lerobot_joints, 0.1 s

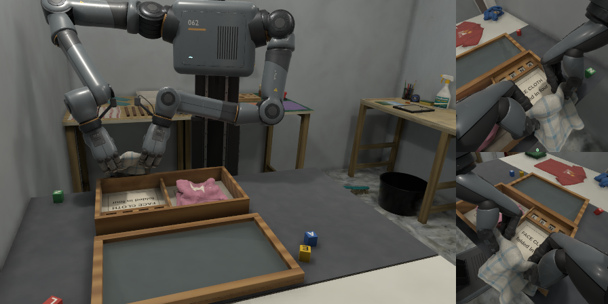R joints 56 91 -97 124 89 -33 10, 360 -277 107, -51 5 -86, 74 55 -40, 0, tips 17 35 124, 24 50 125, 6 50 125, -13 48 121. L joints 19 3 -73 100 4 -85 99, 326 -199 108, -33 -39 -86, -91 -12 40, 0, tips 15 -32 124, 23 -47 124, 6 -49 125, -13 -48 121. Torso joints 787. Base. Camera 1332 114 541, -93 -4 -36, -6 100 4
{"right_j1.pos": 55.6, "right_j2.pos": 90.8, "right_j3.pos": -96.9, "right_j4.pos": 124.2, "right_j5.pos": 89.5, "right_j6.pos": -32.7, "right_j7.pos": 10.4, "right_grip.pos": 0, "right_thumb_x.pos": 17.3, "right_thumb_y.pos": 34.7, "right_thumb_z.pos": 123.6, "right_index_x.pos": 23.8, "right_index_y.pos": 50.5, "right_index_z.pos": 124.9, "right_middle_x.pos": 5.6, "right_middle_y.pos": 50.4, "right_middle_z.pos": 125.2, "right_ring_x.pos": -12.6, "right_ring_y.pos": 47.9, "right_ring_z.pos": 120.5, "left_j1.pos": 18.9, "left_j2.pos": 2.5, "left_j3.pos": -73.0, "left_j4.pos": 99.8, "left_j5.pos": 4.3, "left_j6.pos": -85.0, "left_j7.pos": 98.9, "left_grip.pos": 0, "left_thumb_x.pos": 15.4, "left_thumb_y.pos": -32.3, "left_thumb_z.pos": 123.6, "left_index_x.pos": 23.5, "left_index_y.pos": -47.2, "left_index_z.pos": 123.9, "left_middle_x.pos": 5.6, "left_middle_y.pos": -49.1, "left_middle_z.pos": 125.1, "left_ring_x.pos": -12.6, "left_ring_y.pos": -47.7, "left_ring_z.pos": 120.6, "t1.pos": 787.3, "forward.pos": 0.0, "left.pos": 0.0, "turn_left.pos": 0.0}

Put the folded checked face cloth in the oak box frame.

{"right_j1.pos": 55.3, "right_j2.pos": 87.6, "right_j3.pos": -96.6, "right_j4.pos": 121.4, "right_j5.pos": 89.0, "right_j6.pos": -32.5, "right_j7.pos": 11.2, "right_grip.pos": 0, "right_thumb_x.pos": 20.2, "right_thumb_y.pos": 62.5, "right_thumb_z.pos": 112.3, "right_index_x.pos": 22.7, "right_index_y.pos": 32.5, "right_index_z.pos": 116.6, "right_middle_x.pos": 5.6, "right_middle_y.pos": 40.8, "right_middle_z.pos": 120.1, "right_ring_x.pos": -12.8, "right_ring_y.pos": 47.8, "right_ring_z.pos": 120.5, "left_j1.pos": 19.3, "left_j2.pos": 3.2, "left_j3.pos": -71.8, "left_j4.pos": 98.0, "left_j5.pos": 5.1, "left_j6.pos": -82.8, "left_j7.pos": 97.9, "left_grip.pos": 0, "left_thumb_x.pos": 20.1, "left_thumb_y.pos": -61.6, "left_thumb_z.pos": 111.7, "left_index_x.pos": 22.6, "left_index_y.pos": -32.2, "left_index_z.pos": 116.9, "left_middle_x.pos": 5.6, "left_middle_y.pos": -39.2, "left_middle_z.pos": 119.7, "left_ring_x.pos": -12.6, "left_ring_y.pos": -47.9, "left_ring_z.pos": 120.9, "t1.pos": 787.3, "forward.pos": 0.0, "left.pos": 0.0, "turn_left.pos": 0.0}
